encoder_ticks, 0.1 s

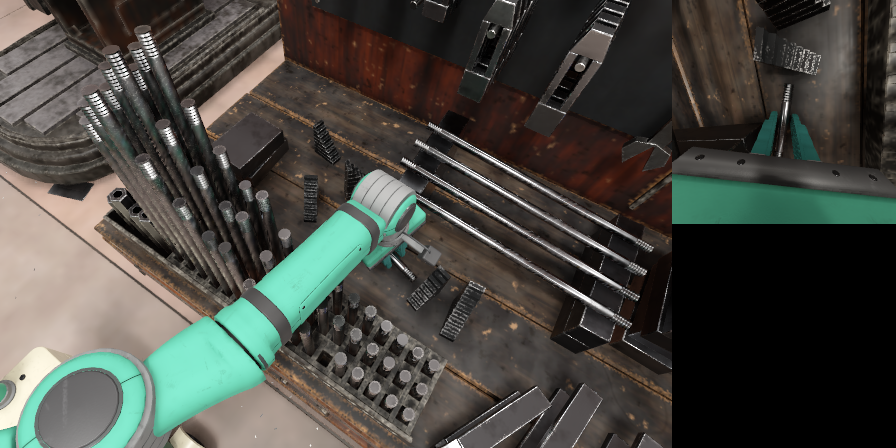R joints -64 84 -91 19 -94 70 -78, 319 845 19, 7 23 -97, -30 -92 -24, 26. Camera 401 512 722, -27 41 -87, 83 56 0
1321,3002,1015,2268,977,2846,1158,26

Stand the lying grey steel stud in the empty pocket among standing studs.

1315,3001,1015,2256,977,2843,1153,26
